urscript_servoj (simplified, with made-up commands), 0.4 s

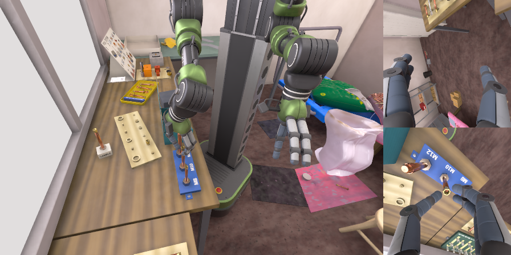R joints -44 28 47 -26 -99 -49, 455 98 140, -4 8 -100, -8 99 8, 19, tips 0 -19 146, 12 18 147, -12 18 147. L joints 29 -23 122 0 -94 1, 380 390 258, 62 35 -71, -61 -35 -71, 126, tips 0 75 145, 12 -74 147, -12 -74 147. Torso joints 829. Base. Camera 759 396 601, -58 -48 -65, -65 76 1
right: servoj([-0.7759, 0.4852, 0.8149, -0.4469, -1.7262, -0.8639])
right: rq_move(216)
right: set_thumb([0.000, -0.019, 0.146])
right: set_index([0.012, 0.018, 0.147])
right: set_middle([-0.012, 0.018, 0.147])
left: servoj([0.5078, -0.3996, 2.1241, -0.0012, -1.6326, 0.0120])
left: rq_move(0)
left: set_thumb([0.000, 0.075, 0.145])
left: set_index([0.012, -0.074, 0.147])
left: set_middle([-0.012, -0.074, 0.147])
set_torso([0.829])
set_base([0.000, 0.000, 0.0000])

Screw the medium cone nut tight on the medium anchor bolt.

right: servoj([-0.8298, 0.2898, 1.1126, -0.6346, -1.2303, -1.8165])
right: rq_move(217)
right: set_index([0.012, 0.017, 0.146])
set_base([0.000, 0.000, 0.0001])
